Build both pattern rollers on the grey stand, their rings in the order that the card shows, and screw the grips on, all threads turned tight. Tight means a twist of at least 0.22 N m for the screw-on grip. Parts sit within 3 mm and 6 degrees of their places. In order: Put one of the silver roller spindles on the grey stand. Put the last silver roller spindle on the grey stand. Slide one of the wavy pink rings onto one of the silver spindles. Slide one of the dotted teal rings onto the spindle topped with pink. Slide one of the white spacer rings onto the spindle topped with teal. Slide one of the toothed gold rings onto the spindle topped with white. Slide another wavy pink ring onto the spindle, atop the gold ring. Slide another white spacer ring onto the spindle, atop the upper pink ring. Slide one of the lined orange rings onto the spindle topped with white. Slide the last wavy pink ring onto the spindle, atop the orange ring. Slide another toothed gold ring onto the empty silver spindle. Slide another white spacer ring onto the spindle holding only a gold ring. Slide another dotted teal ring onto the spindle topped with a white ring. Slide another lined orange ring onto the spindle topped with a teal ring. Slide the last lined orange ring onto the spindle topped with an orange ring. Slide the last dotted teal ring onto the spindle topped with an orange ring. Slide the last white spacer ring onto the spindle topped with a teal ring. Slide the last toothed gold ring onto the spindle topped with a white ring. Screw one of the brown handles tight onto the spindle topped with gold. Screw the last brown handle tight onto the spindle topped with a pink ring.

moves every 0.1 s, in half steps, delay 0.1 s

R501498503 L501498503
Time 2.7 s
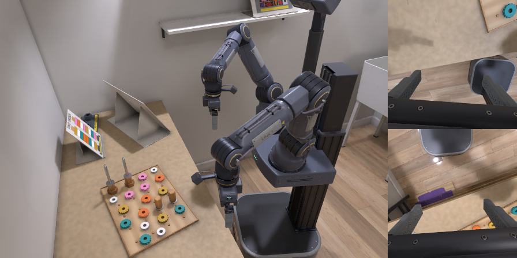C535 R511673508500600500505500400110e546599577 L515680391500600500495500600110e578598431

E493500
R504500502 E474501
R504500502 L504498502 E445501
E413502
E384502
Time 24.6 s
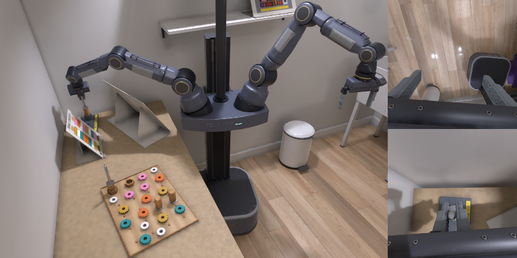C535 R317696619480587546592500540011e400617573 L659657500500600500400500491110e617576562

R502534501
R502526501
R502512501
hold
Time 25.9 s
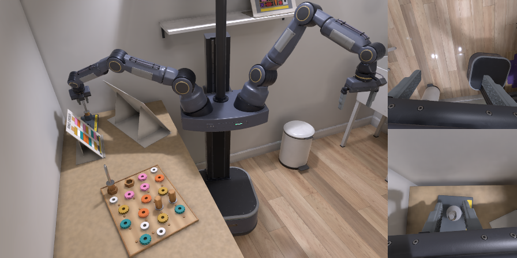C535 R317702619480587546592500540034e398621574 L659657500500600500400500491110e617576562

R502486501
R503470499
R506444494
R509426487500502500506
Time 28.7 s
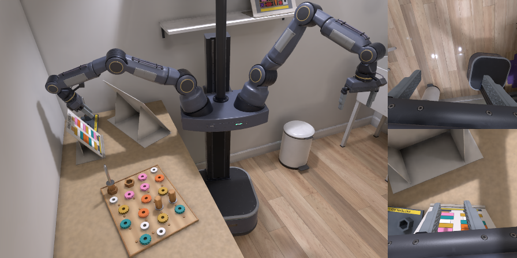C535 R357683549546587520541500409040e405612546 L659657500500600500400500491110e617576562

R534498436498540499500
R534496436498540499500
R533496438500540500500
R534496436500540500500
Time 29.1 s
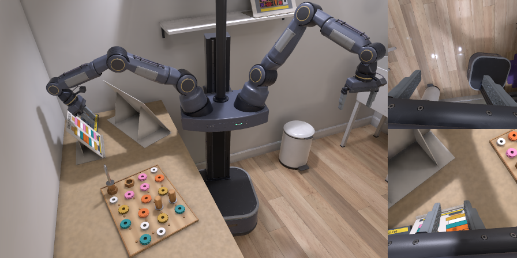C535 R364683535550586507512500401040e407609544 L659657500500600500400500491110e617576562

R533498438500540500500
R531498437497540501500
R530498439497538501500
R531496437500540500500
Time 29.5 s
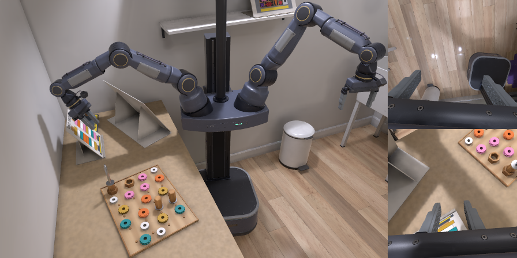C535 R370683522549587492483500401040e411603542 L659657500500600500400500491110e617576562

R531496437500540500500
R529496438500540500500
R529496438500540500500
R529498438500538500500
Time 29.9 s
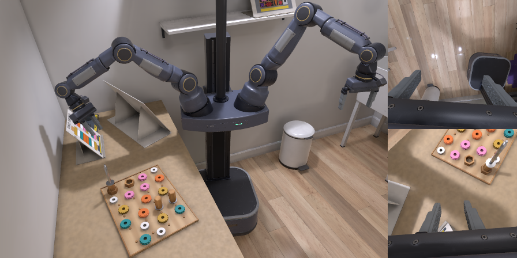C535 R376683508545587479456501410040e416597541 L659657500500600500400500491110e617576562

R530496439497540501500
R530498439497540501500
R528496440500540500500
R528498440500538500500
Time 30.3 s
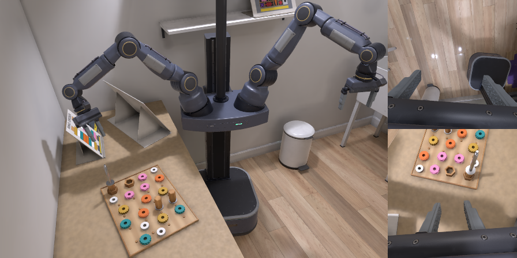C535 R383683494537587466432500427040e422592540 L659657500500600500400500491110e617576562

R526500443500538500500e523478503
R526500443500540500500
R523504449500540500500
R521508452499538502500
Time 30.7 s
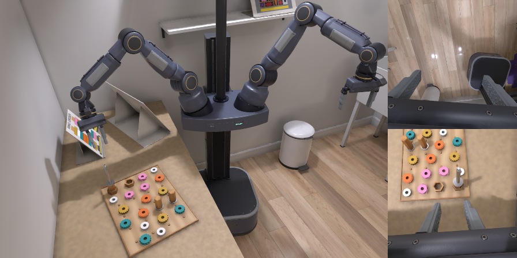C535 R388683482526587458414501449040e427587539 L659657500500600500400500491110e617576562

R513512466499530502500
R508514481500522500500
R503508495500512500500
hold
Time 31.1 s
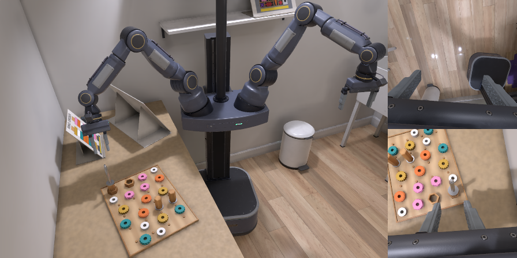C535 R390686475517587453405500467040e430586538 L659657500500600500400500491110e617576562

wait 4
R501500503
hold
hold
hold
R503508495
R506520480
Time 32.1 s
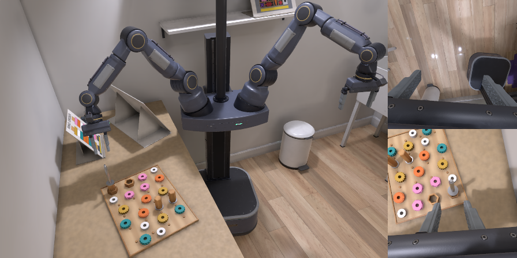C535 R391686475516587453405500468040e431585538 L659657500500600500400500491110e617576562

R514540462
R519554447
R521560443
R517556450
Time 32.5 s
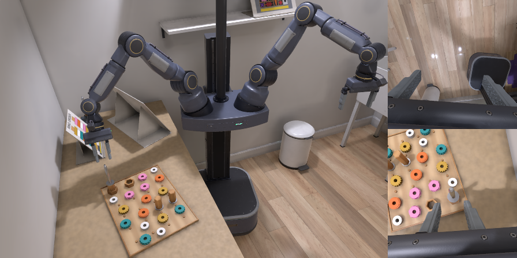C535 R393694468516587453405500468040e428590532 L659657500500600500400500491110e617576562

R513544466
R509526480497500501460
R505512491
R501504498
